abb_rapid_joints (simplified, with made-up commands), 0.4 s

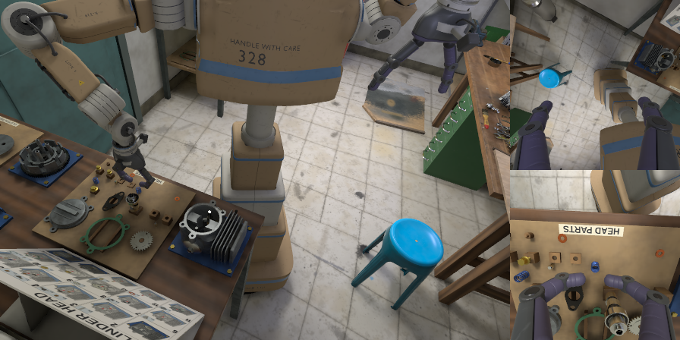R joints 85 68 -123 123 -57 -21 75, 234 -393 41, 0 0 -100, 44 90 0, 25, tips 0 -21 130, 0 20 130. L joints 164 11 -140 93 -63 69 -115, 345 220 485, 0 0 -100, 0 -100 0, 126, tips 0 75 146, 0 -74 147. Torso joints 636. Base. Camera 841 -165 790, -66 14 -74, 9 99 10
T_ROB_R: MoveAbsJ [85.2,68.4,-123.4,122.8,-57.5,-21.2,75.1], v10, fine, tool0;
T_ROB_R: g_MoveTo 24.5;
T_ROB_R: Set_thumb [0.0,-21.0,130.4];
T_ROB_R: Set_index [0.0,20.1,130.3];
T_ROB_L: MoveAbsJ [163.8,10.6,-140.2,93.3,-63.5,69.3,-114.7], v10, fine, tool0;
T_ROB_L: g_MoveTo 126.1;
T_ROB_L: Set_thumb [0.0,74.5,146.0];
T_ROB_L: Set_index [0.0,-74.1,146.5];
Set_torso [635.9];
Set_base [0.0,0.0,0.0];

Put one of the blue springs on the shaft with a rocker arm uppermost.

T_ROB_R: MoveAbsJ [84.0,67.8,-123.5,121.6,-56.1,-21.6,74.4], v20, fine, tool0;
T_ROB_R: g_MoveTo 24.7;
T_ROB_R: Set_thumb [0.0,-20.9,130.4];
T_ROB_R: Set_index [0.0,20.3,130.3];
